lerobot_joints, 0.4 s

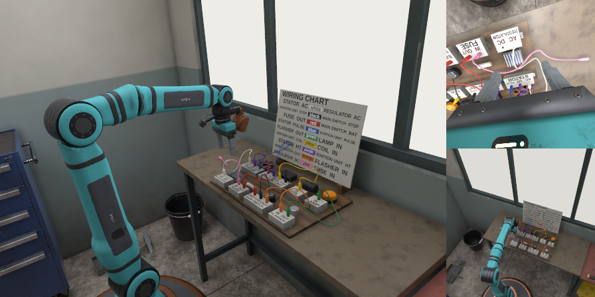R joints 20 -9 110 0 77 14, 538 -177 148, 3 -2 -100, 57 82 0, 80. Base. Camera -547 -692 658, 83 40 -39, 40 -91 -10
{"j1.pos": 20.3, "j2.pos": -8.9, "j3.pos": 110.0, "j4.pos": -0.3, "j5.pos": 76.9, "j6.pos": 14.5, "grip.pos": 73, "forward.pos": 0.0, "left.pos": 0.0, "turn_left.pos": 0.0}

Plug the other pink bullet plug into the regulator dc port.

{"j1.pos": 19.0, "j2.pos": -2.6, "j3.pos": 104.0, "j4.pos": 5.8, "j5.pos": 86.6, "j6.pos": 32.9, "grip.pos": 73, "forward.pos": 0.0, "left.pos": 0.0, "turn_left.pos": 0.0}
